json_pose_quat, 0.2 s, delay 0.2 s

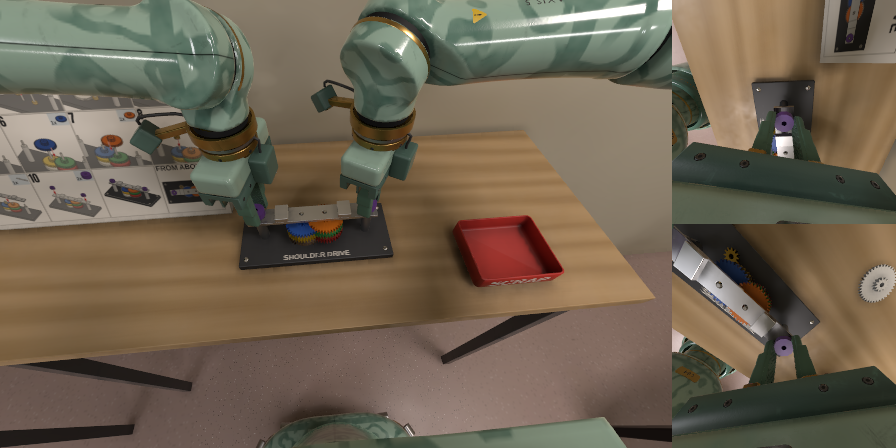R 460 -78 85, 0 0 -100, 85 -53 0, 23. L 458 92 85, 0 0 -100, 97 -26 0, 24. Base. Camera 201 -6 403, 57 -5 -82, -9 -100 0
{"right": {"position": [0.460, -0.078, 0.085], "rotation": [0.000, -0.874, -0.487, 0.001], "gripper": 0.023}, "left": {"position": [0.458, 0.092, 0.085], "rotation": [0.000, 0.793, 0.610, 0.003], "gripper": 0.024}, "base": [0.000, 0.000, 0.000]}

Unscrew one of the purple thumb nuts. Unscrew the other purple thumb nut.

{"right": {"position": [0.459, -0.079, 0.086], "rotation": [0.001, -0.851, -0.525, 0.001], "gripper": 0.038}, "left": {"position": [0.459, 0.090, 0.088], "rotation": [0.005, 0.767, 0.641, 0.002], "gripper": 0.039}, "base": [0.000, 0.000, -0.001]}
